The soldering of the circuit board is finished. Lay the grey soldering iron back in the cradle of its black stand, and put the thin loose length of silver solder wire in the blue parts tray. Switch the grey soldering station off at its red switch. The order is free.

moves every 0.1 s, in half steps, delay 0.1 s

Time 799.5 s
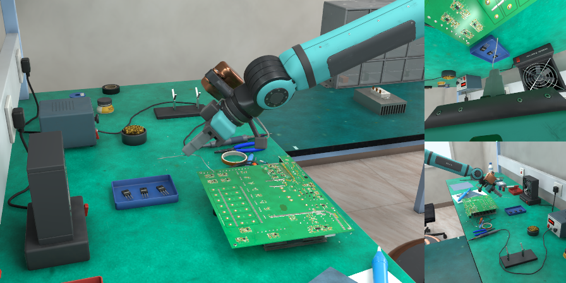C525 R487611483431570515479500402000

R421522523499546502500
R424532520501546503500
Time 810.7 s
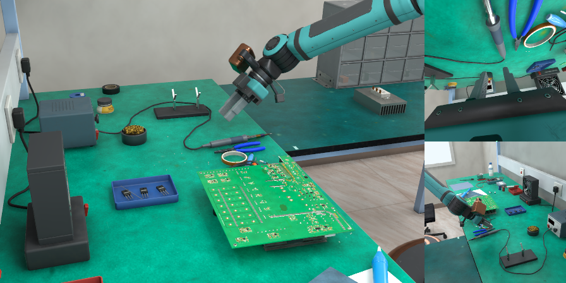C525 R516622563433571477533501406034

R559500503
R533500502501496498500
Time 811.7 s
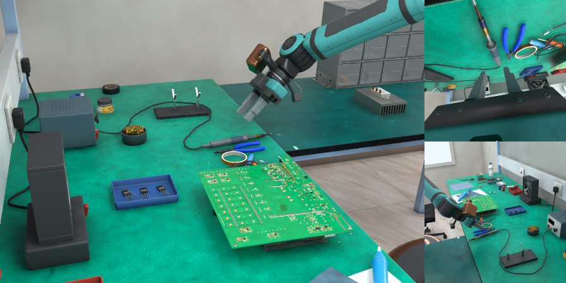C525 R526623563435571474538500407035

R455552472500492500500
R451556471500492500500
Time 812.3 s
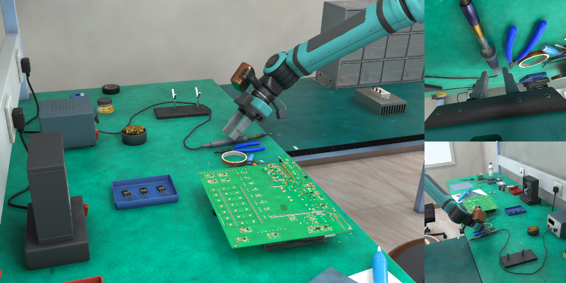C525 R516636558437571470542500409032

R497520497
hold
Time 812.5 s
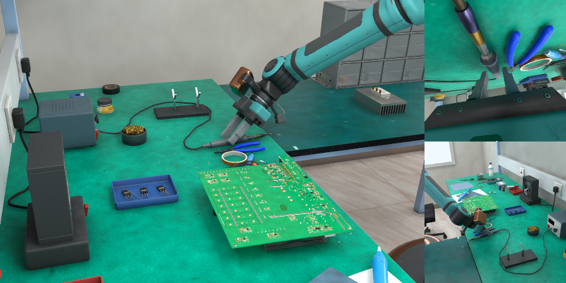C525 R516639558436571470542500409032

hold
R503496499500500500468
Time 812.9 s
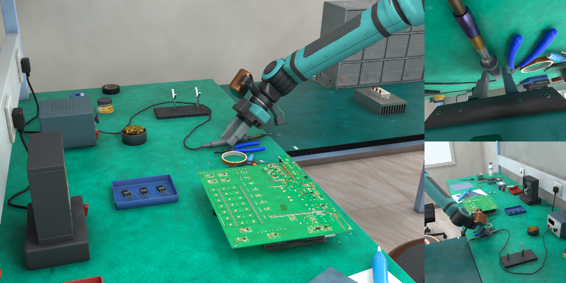C525 R515639557436571470542500409018

hold
R501494498
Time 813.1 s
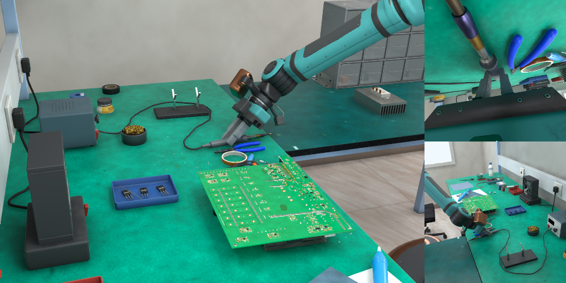C525 R515639557436571470543500409018

R501472498
R503444499
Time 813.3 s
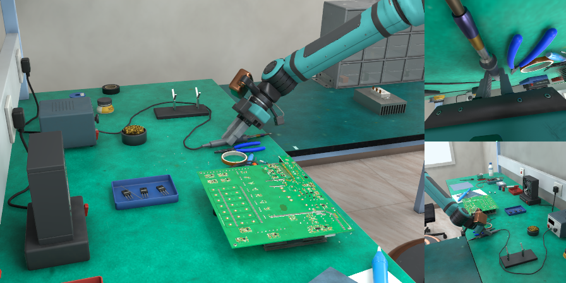C525 R515638557436571470542500409018

R503414499
R504402500
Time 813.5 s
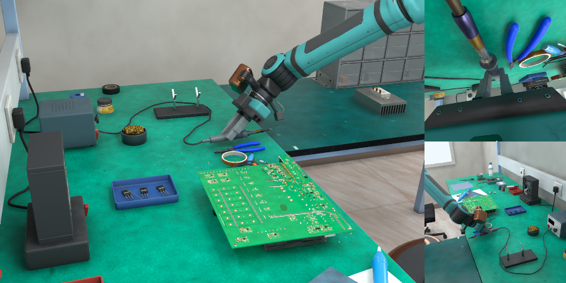C525 R515634557436571470542500409018

R503408499
R503426499
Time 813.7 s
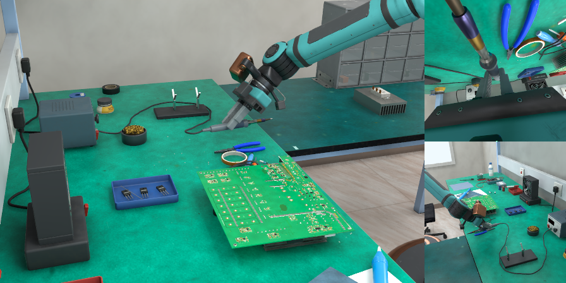C525 R515625557436571470542500409018

R501454498
R503476499
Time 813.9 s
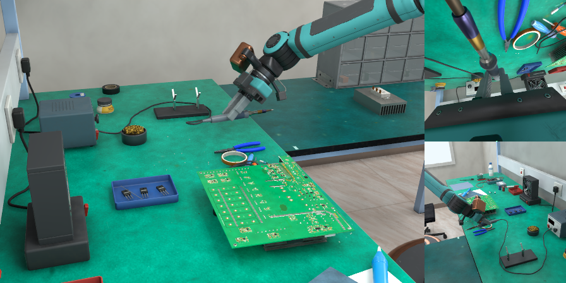C525 R515619557437571470542500409018

hold
hold
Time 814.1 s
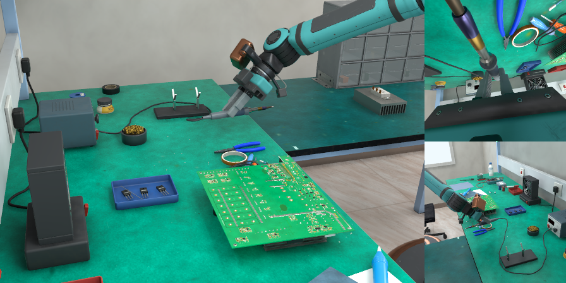C525 R516618557437571470542500409018

hold
R478494519500502500500
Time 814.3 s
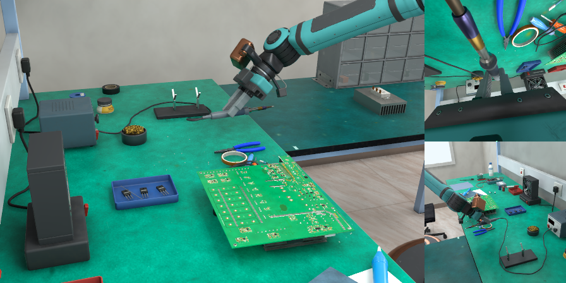C525 R516618557436571470542500409018

R453492544500506500500
R429492569500508500500
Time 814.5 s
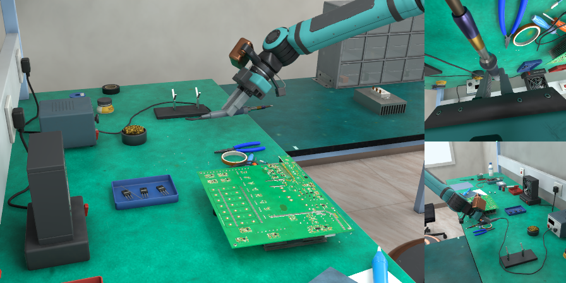C525 R512618560436571471541500409018

R418492582502510501500
R413490589502512501500
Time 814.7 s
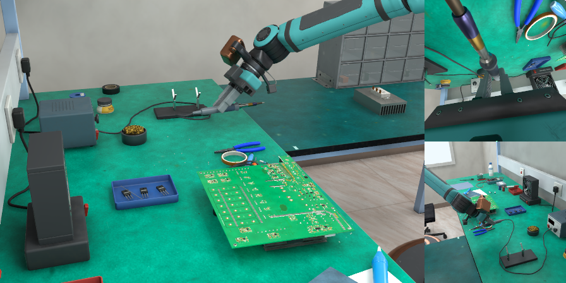C525 R505617568436572472539499408018

R413490595501512503500
R416490599499512502500
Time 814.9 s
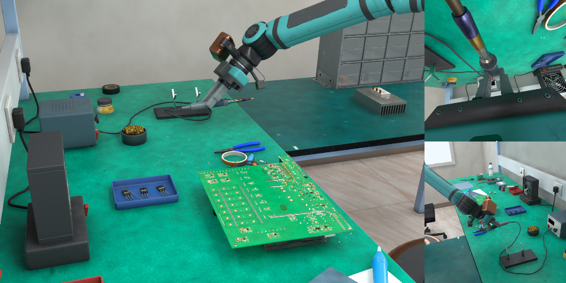C525 R497617576435572475536500407018

R419490602499512502500
R424490606502512501500
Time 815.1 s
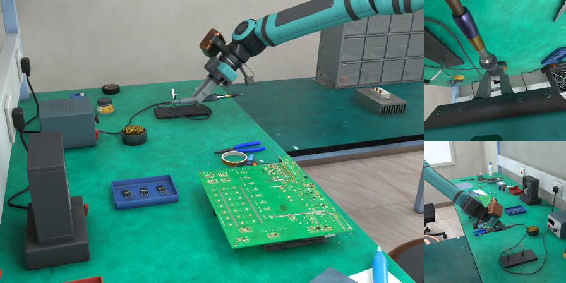C525 R490616585434571477533499406018

R431492609502512501500
R452492615501510503500
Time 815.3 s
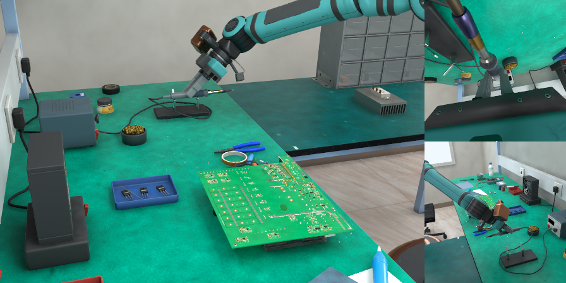C525 R484616594434572479530499404018

R477494617501510503500
R497494604
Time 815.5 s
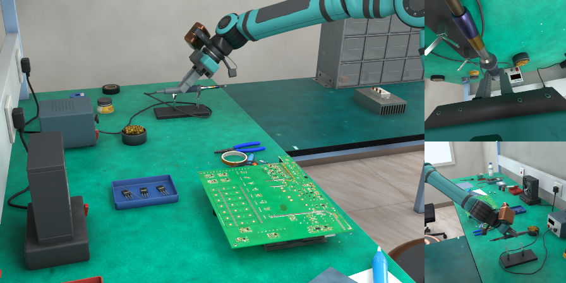C525 R481616602433572480528500404018

R506494579
R507496550
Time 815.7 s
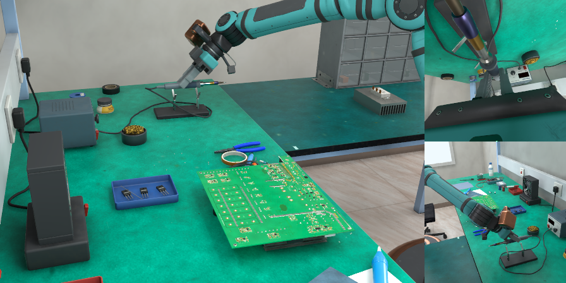C525 R481616611432571482526500403018

R505496526500502500500
R505496510
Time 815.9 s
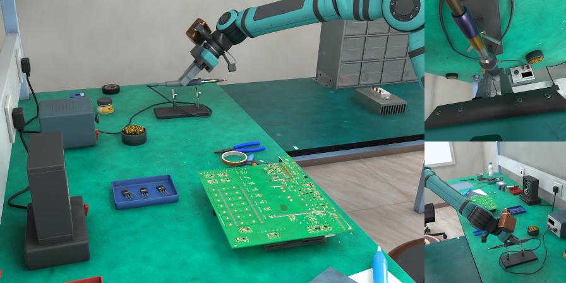C525 R481616615432571482525500403018

hold
hold
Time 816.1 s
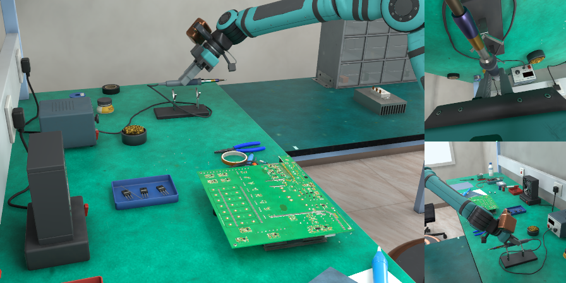C525 R481615616432571482525500403018

hold
R502514501
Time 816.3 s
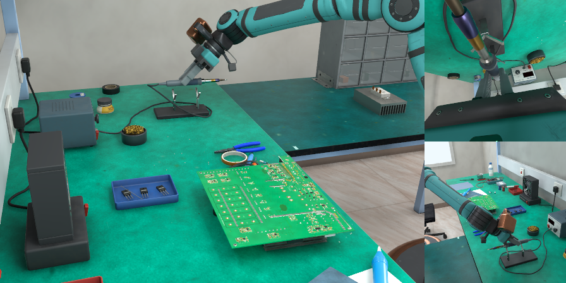C525 R482615616432571482525500403018

R502530501
R502540501
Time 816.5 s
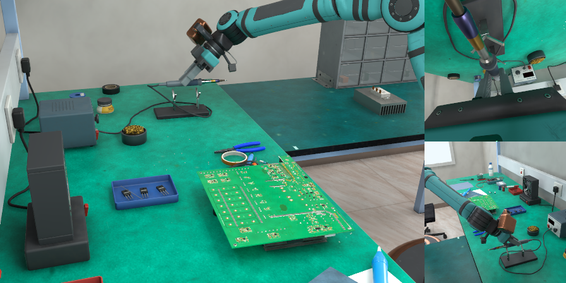C525 R481618616432571482525500403018

R503536499
R503530499
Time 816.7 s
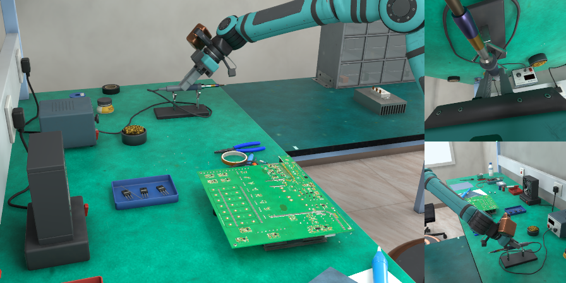C525 R481622616432571482525500403018

R503524499
hold
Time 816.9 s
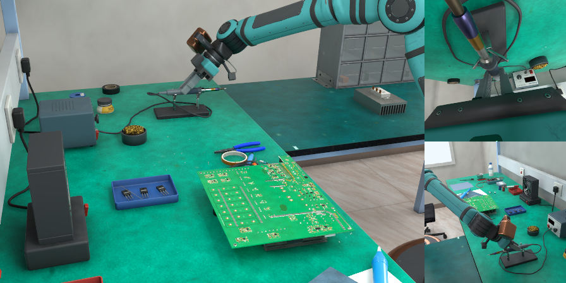C525 R481624616432571482525500403018

hold
R503498499
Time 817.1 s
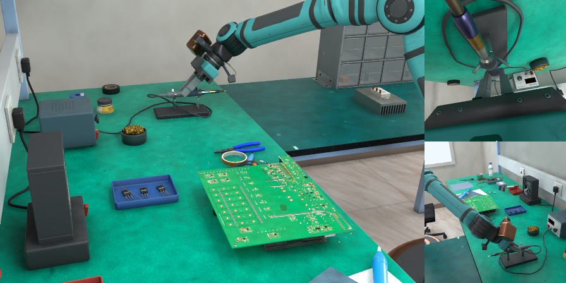C525 R481625616432571482525500403018

R503498499503502499500
hold
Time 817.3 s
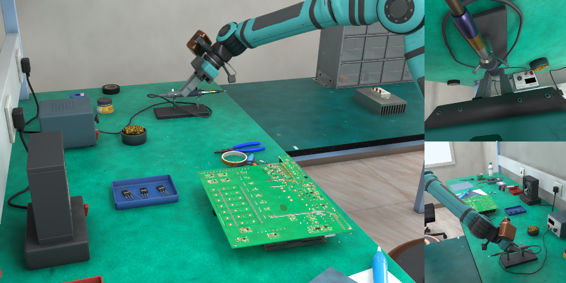C525 R481625616432571483525500403018

hold
R503498499500500500500
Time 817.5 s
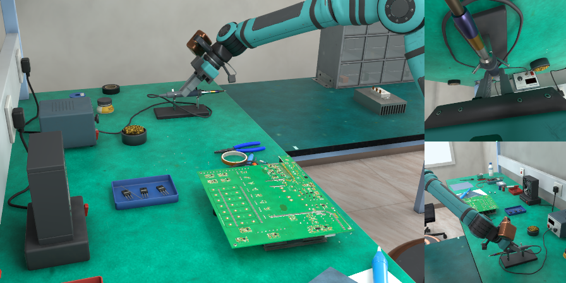C525 R481625616432572483524501403018

R503498499500500500527
hold
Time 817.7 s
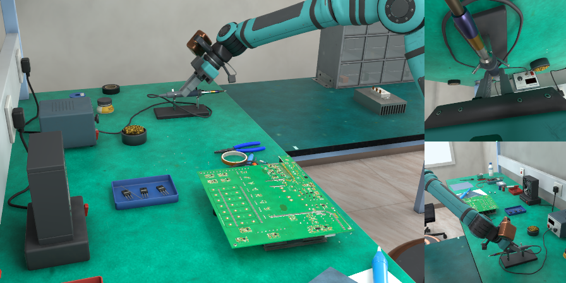C525 R481625616432571483524500403021

R501496498500500500500
hold
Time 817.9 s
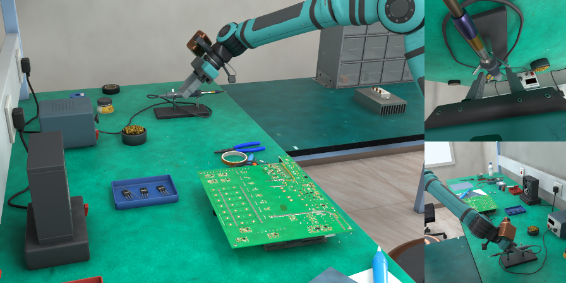C525 R482625616432571483524500403045

R504482500
R510458502
